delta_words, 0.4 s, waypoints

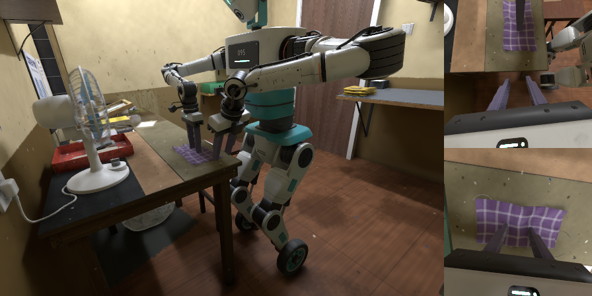R -143 355 889, 0 100 0, -53 0 85, 58. L -18 294 668, -21 90 37, 78 -7 62, 44. Base. Camera 1134, -2 38 93, 100 6 0

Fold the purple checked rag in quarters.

R left 3 down 12 away 1 ccw 2 L right 0 B500500500
